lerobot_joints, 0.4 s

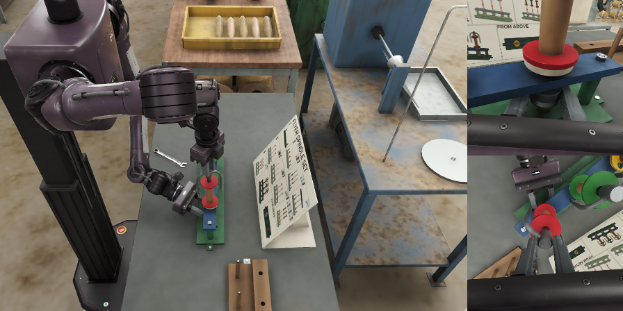R joints 116 24 -131 120 -53 7 -148, 383 -105 271, 0 0 -100, 53 85 0, 20. L joints 11 4 -97 55 61 -7 -139, 384 -104 56, 88 -40 -25, -41 -91 0, 38. Torso joints 871. Base. Camera 424 -877 1124, 3 70 -72, 100 -3 2
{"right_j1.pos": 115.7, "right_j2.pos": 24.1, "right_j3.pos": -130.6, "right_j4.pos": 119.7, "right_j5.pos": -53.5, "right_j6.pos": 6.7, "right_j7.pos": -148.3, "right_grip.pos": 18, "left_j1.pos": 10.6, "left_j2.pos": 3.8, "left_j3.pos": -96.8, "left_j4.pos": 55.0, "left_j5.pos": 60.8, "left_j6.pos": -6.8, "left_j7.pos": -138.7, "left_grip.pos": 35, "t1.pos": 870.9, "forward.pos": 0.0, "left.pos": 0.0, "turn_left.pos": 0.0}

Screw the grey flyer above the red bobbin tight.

{"right_j1.pos": 111.8, "right_j2.pos": 26.8, "right_j3.pos": -126.0, "right_j4.pos": 119.3, "right_j5.pos": -58.3, "right_j6.pos": 4.9, "right_j7.pos": -115.0, "right_grip.pos": 0, "left_j1.pos": 10.6, "left_j2.pos": 3.8, "left_j3.pos": -96.8, "left_j4.pos": 55.1, "left_j5.pos": 60.9, "left_j6.pos": -6.8, "left_j7.pos": -138.7, "left_grip.pos": 0, "t1.pos": 871.1, "forward.pos": 0.0, "left.pos": 0.0, "turn_left.pos": 0.0}
